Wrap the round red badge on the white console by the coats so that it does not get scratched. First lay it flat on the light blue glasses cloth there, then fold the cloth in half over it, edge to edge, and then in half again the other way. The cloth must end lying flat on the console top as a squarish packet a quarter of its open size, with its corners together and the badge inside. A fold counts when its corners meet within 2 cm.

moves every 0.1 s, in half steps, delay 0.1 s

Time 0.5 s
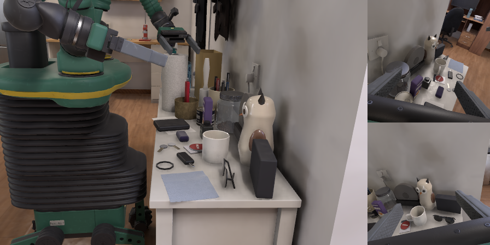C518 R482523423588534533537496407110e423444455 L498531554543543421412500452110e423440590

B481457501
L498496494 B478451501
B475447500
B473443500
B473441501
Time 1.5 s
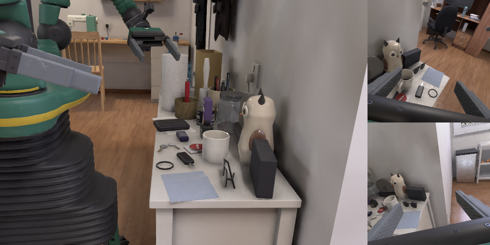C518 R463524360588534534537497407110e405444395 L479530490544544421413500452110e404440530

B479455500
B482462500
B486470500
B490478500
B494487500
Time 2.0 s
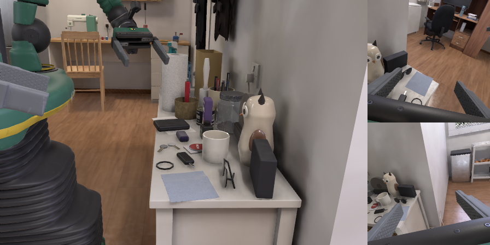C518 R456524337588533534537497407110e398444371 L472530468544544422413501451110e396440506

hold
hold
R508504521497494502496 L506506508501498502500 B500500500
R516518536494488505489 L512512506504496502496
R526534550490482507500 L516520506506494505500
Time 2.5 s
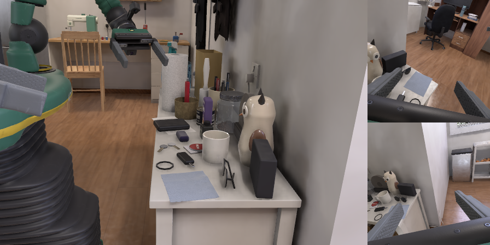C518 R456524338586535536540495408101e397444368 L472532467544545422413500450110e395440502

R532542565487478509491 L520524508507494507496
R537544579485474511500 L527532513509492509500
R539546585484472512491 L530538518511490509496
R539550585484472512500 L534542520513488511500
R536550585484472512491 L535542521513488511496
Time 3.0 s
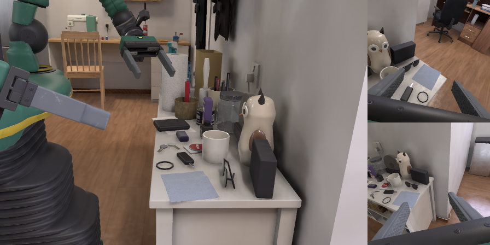C518 R466537357573547549560489421081e402444370 L479540469546554429417498445099e401442503

R535548579482470513500 L534542523513488511500
R531548574482470513491 L533544525513486511496
R529548568482470513500 L532544527513486511500
R528548563481472511491 L530542525514488509496
R526546560483472510500 L528540525515488511500
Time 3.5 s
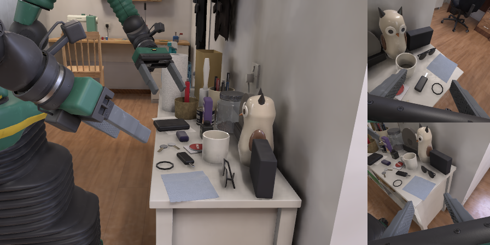C518 R476551377552563558581487442056e410444372 L489553475547566441424496435087e410445505

R526546560484470512491 L526540526514486512496
R527546555482470513500 L526538526513486511500
R526544550481472511491 L527538527513486511496
R524540544483472510500 L523536528514488512500
R524538537484470512491 L520534528514488509497
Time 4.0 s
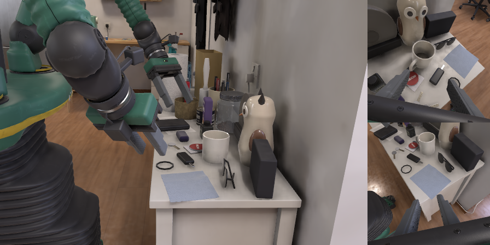C518 R484564391528576558594489468036e422448373 L496564482545577455432497427079e417449504

R525538531482470513500 L519530526513488508500
R525536528481472511493 L516528523511490509500
R523532528484474509500 L513522518509492509500
R519528526486476508497 L511518515506494505496
R514522519487482507500 L507512513505494504500
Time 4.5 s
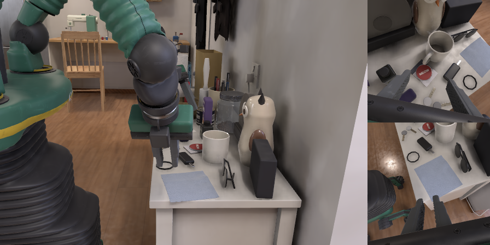C518 R491575399505586551600497495017e436455377 L501572488541585467439499421072e424453502

R509514513491488504500 L504508509505496504500
R504504505
L498498501
hold
hold
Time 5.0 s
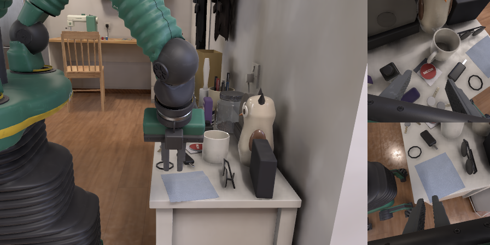C518 R493578401499589546600500503017e442459380 L502574489540586470441500420072e426454501

hold
hold
R498496501 L497496500
R497494502 L497494500
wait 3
L505512496
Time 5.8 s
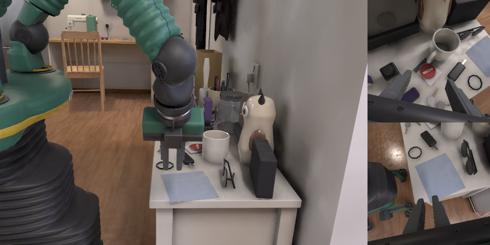C518 R492577401499589546600500503017e442458380 L502574489540586470441500420072e425454501

L513530491500500500497
L521550485
L526560478
L528564477
L528558480
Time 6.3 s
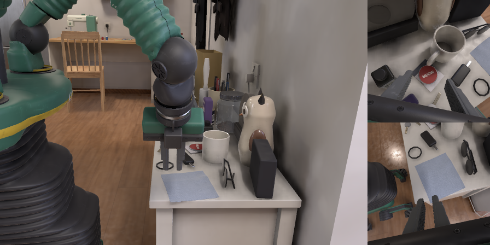C518 R492577401499589546600500503017e441458380 L506584486540587470440499420069e433461502

L523544484
L516528488
L508512494
hold
hold
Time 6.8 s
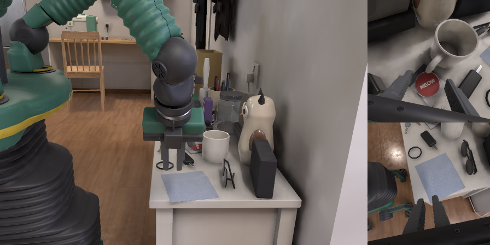C518 R492577401499589546600500503017e441458380 L512595482540587470441499420069e441470503

hold
L498500501
L500504500
L500508500
L499508498
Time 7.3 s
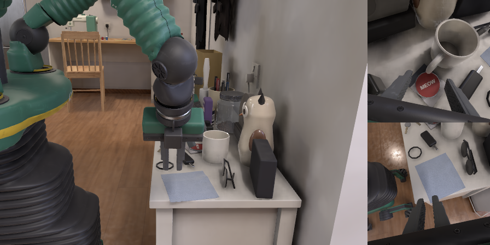C518 R492577401499589546600500503017e441458380 L512595482540586470441500420069e441471503

L499508498
L500508500
L498508501
L498508501
L498498501
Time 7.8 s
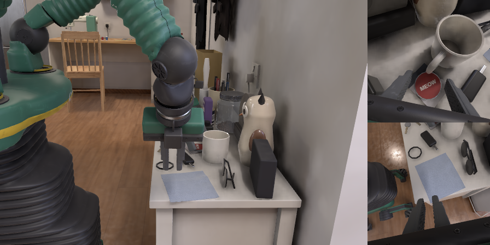C518 R492577401499589546600500503017e441458380 L512598481540586470441500420069e443473505

hold
hold
hold
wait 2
L496498501500500500489
hold
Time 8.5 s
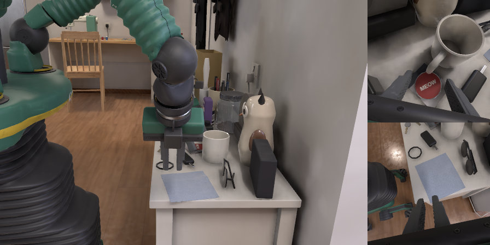C518 R492577401499589546600500503017e441458380 L512598481540586470441500420069e443473505

L497496500
hold
L498496501499500498492
hold
L498498501
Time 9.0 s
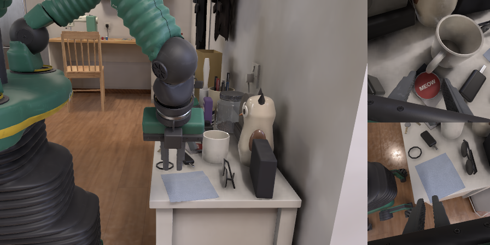C518 R492577401499589546600500503017e441458380 L512598481541586470441500420055e443473505

hold
L499498498500500500493
L496492501500500500504
L492484506
L484470512
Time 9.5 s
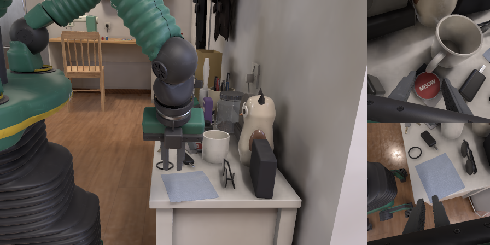C518 R492577401499589546600500503017e441458380 L512597481541586470441500420055e442472505

L476454518
L468438513
L464424504
L469426498
L480440500
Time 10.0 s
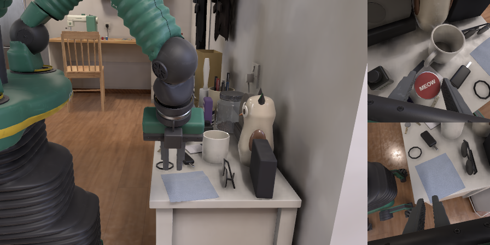C518 R492577401499589546600500503017e442458380 L505583484541586470441500419055e433461504

L490462500
L496482501
hold
hold
L498498497
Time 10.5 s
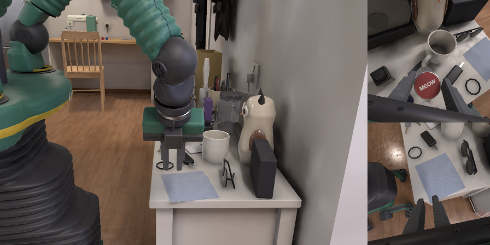C518 R492577401499589546600500503017e442458380 L503576484541586470441500420055e427455500

L493494480500504500500
L486492461500508500500
L483490436500512500500
L484490416499516498500
L491494403499520498500
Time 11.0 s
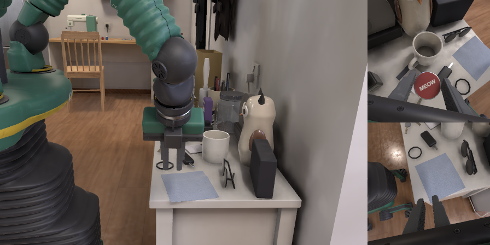C518 R492577401499589546600500503017e442458380 L501575473539586467435500424055e426454497

L501498396499524498500
L511508396499524498500
L516518399499522498500
L523536409499518498500
L530552419499514498500
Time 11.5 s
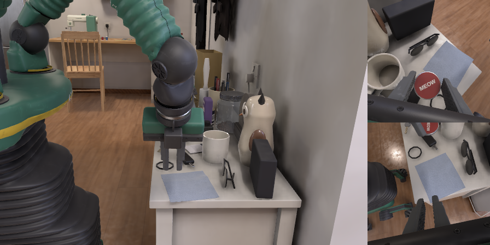C518 R492577401499589546600500503017e442458380 L503578446532586459421500439055e431459487

L529558435499512498500
L524556451499508498500
L515546472499504498500
L505536489
L500518500
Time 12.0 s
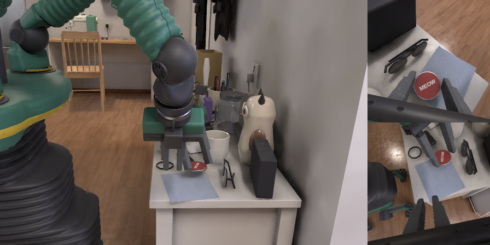C518 R492577401499589546600500503017e441458380 L509593432528586457416500445055e442473479

L500504503499500498500
hold
hold
L498498501
L498502501
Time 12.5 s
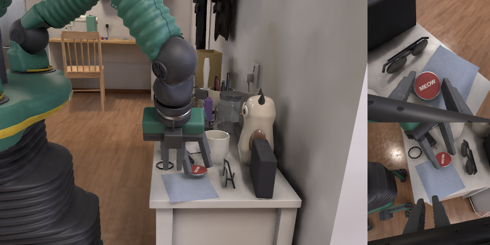C518 R492577401499589546600500503017e441458380 L509595432529585457416500445055e444475481

L497506500
L497508500
L497508500
L497508500
L498508501
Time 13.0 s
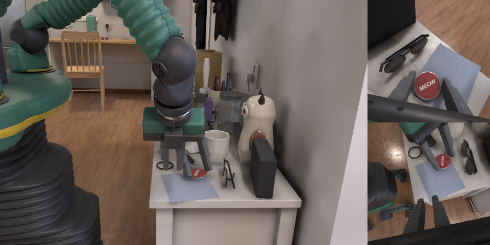C518 R492577401499589546600500503017e441458380 L509597432528585457416500445055e445477481

L498508501
L498506501
L498508501
L498496501
hold
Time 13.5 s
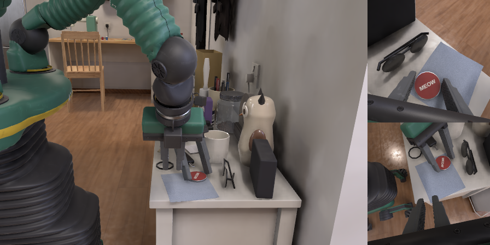C518 R492577401499589546600500503017e441458380 L509599432529585456416500445055e446479482

hold
hold
hold
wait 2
L498494501500500500510
hold
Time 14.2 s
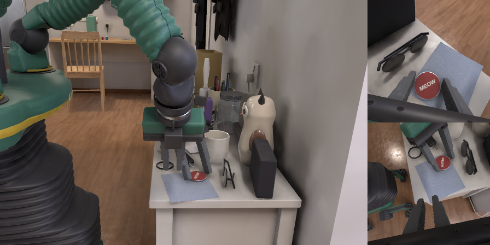C518 R492577401499589546600500503017e441458380 L509599432528585457416500445055e446479482

hold
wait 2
R498500504 L497494502
R497506507 L497492502
R498516514 L498482501
R497524520 L496472501500500500487
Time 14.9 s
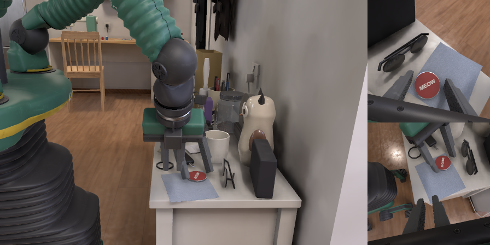C518 R492578402499589546600500503017e442459380 L509598432528585457416500445065e445478481

R496530522500502500500 L482468498500504500500
R496534525 L464470494501508502472
R495538528 L444480491504510502500
R495538528 L429492487505514504480
R496532525502502499500 L427504488505514504500
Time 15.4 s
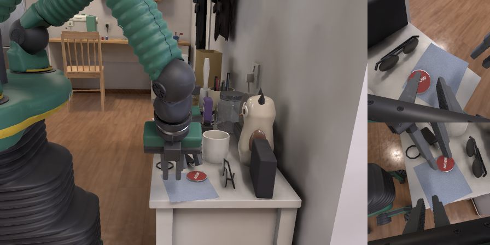C518 R492587408499588547600500502017e447463380 L502592431526586456414500449034e440471481

R497526520 L436510490504512502500
R498518514 L453510492504510502500
R498510511 L470508497
L484504499
R498498501
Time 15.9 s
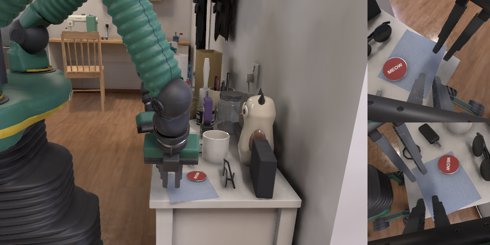C518 R492594412499588547600500502017e450467380 L488594428520588458409501458018e439468481

hold
hold
R497506500499500496500 L500508500500500497500
R496516498498498494500 L500518500503500493500
R497518500499498496500 L498518501
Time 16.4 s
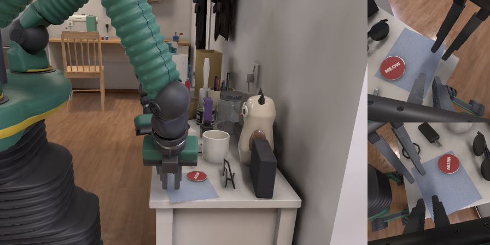C518 R491596412501588547600498502017e450468380 L488596428521588458409502458018e439469482

R498514501 L498512501
R498508501 L497510500
R498504501 L497506502
R498502501 L497502502
hold
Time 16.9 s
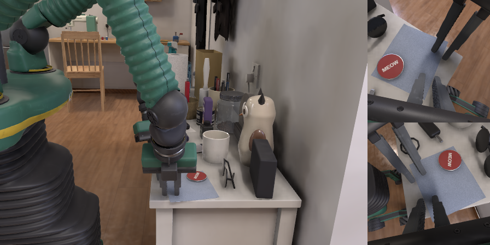C518 R491599412502588547600497502017e452470378 L488599428523588459409503458018e443473486

L498500501
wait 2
R498502501
R498504501 L498502501
R500502503 L501502502
R502502503500500500496 L502502503500500500496
R504502502 L504502502
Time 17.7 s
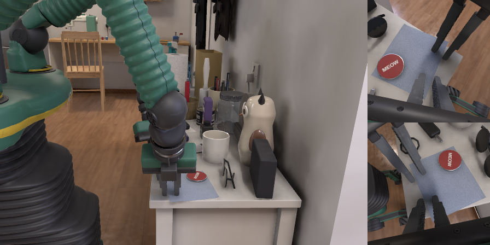C518 R491599412502588547600497502017e452471378 L488599428523588458409504458017e443473487

R502502503498500501496 L503504500501500502495
R504502502 L504502502
R504502502500500500497 L501502502500500500497
R504502502 L504502502
R502502503500500500497 L502502503500500500497
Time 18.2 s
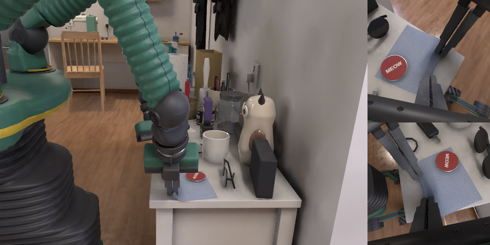C518 R493599412502588547600497502003e453471378 L489599428523588459409504458002e443473485

R502502503
L501504502
R501502502500500500504 L501502502500500500504
hold
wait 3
R501490502 L501492502
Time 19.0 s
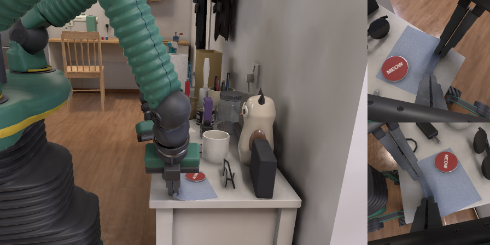C518 R493599413502588547600497502002e453471378 L489599428523588459409504458002e443473485

R503478500 L501480502
R508468501498500501500 L508468501500500503500
R516462506 L516462506
R530464508 L530464508
R543472511500500503500 L544472510498498501500
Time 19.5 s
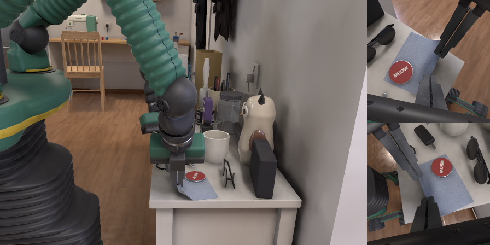C518 R496593413501588547600497502002e451468381 L493593429522588458409503458002e439469479

R553484511 L551484510
R554494510 L554494510500500503500
R550504511501500502500 L550504511
R541512510 L543510508498500501500
R530516508 L532516507
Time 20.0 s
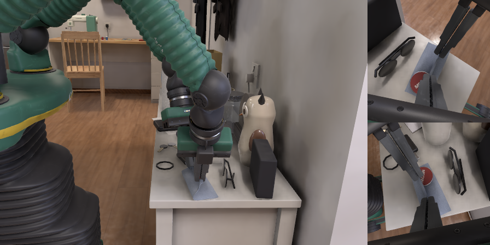C518 R508591415499588547600500503002e456473386 L505591431520589458409500458002e440473474

R522516506 L521516505
R511512505 L510512503
R504508502 L504508502
L501504502
hold
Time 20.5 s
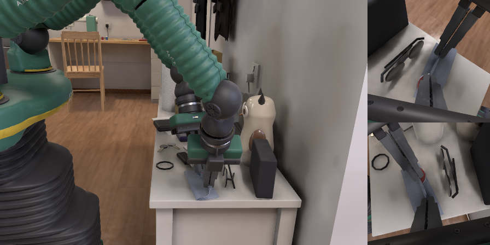C518 R514596416499588547600500502002e460479386 L510596432520588457409500458002e444479474

hold
R498498501498500501500
hold
hold
R498498501500500500510 L498498501500500500510
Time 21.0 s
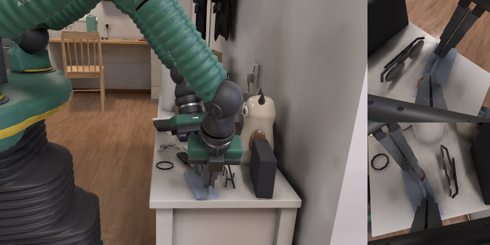C518 R514596416499589546600500502002e460479387 L510596432520588457409500458002e444479474

R500500500 L501500502
R504504502 L504502502
R508506504 L508502504
R514504505 L514500505
R516500506 L516498506
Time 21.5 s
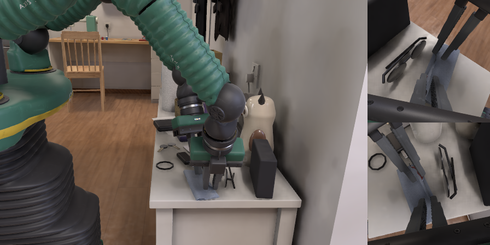C518 R515597417498588547600501502012e461481387 L512597432520588458409500458012e445480474

R515498504 L515500507
R512496503 L512498506
R507492503 L507492503
R500486503 L501484502
R493476500 L492474499
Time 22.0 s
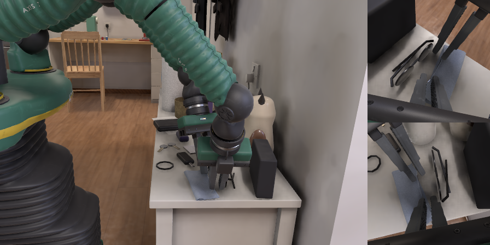C518 R519597417498588547600501502012e462483388 L516596433520588457409500458012e446483474

R484468499499502498504 L484464499
R485468496499514498500 L477454499
R486476495500528500504 L472444505
R488480494500536500500 L468440513
R486480495500538500504 L466442522
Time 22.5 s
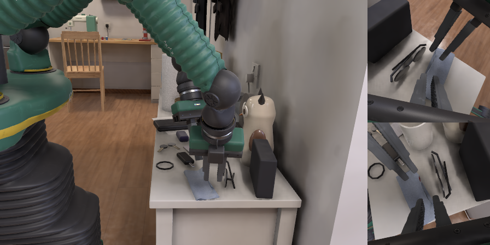C518 R516591416505589546599500489020e458475388 L511586433520588457410500457012e441474475

R486480495500538500500 L466448535
R489482495500538500508 L467454543
R495488496500538500500 L469458549
R499494498502538499508 L470462554
R501498502502536499500 L473470559498498501500
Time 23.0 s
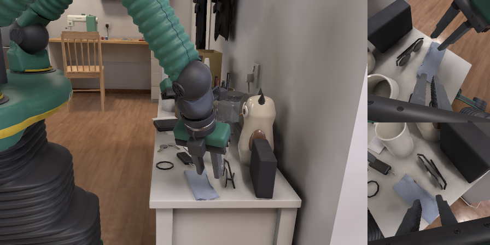C518 R514587415521588542589500455038e451466387 L502573443520588457409500457012e432461480

R501500502500538500508 L478480565
R502500503500538500500 L480490568498496501500
R502500503499538498507 L481496570499496498500
R503500500499536498500 L483498569499496498500
R503502500500538500506 L483498569497496500500
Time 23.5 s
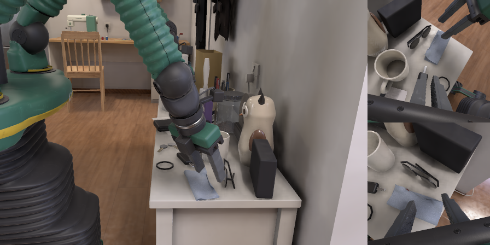C518 R515588415535588532568500427055e448463387 L497570461522587457411500455012e427455489

R502508499500538500500 L483500569497494500500
R498512501500538500505 L485500568497494500500
R499512498499538498500 L485498568497496500500
R502510496499536498504 L484498566499496498500
R503510498500534497500 L486498562499496498500
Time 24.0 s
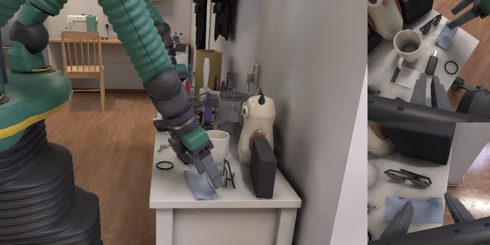C518 R515592415543588518539500408070e449468373 L494570479525586456413500451012e425453498

R500508500500530497500 L489498553498496501500
R499504498502520499500 L491498531
R499500498500508500500 L495498511
hold
hold
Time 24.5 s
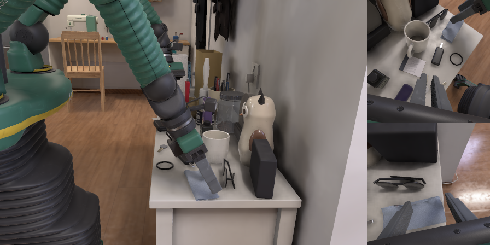C518 R516593414547588510521500402070e451473369 L492570487526586456414499449012e424453503

R488498524500498503487
R478496548498498504475
R472498564499500506500
R470502568499500508493
R479510552
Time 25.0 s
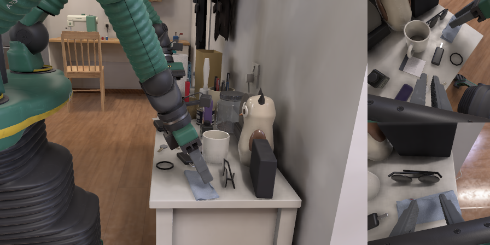C518 R512594424543590510522500402043e453473374 L492570487526586456414499449012e424453502

R492514533498500504500
R503512515
R512506506
R515502504
R516498506
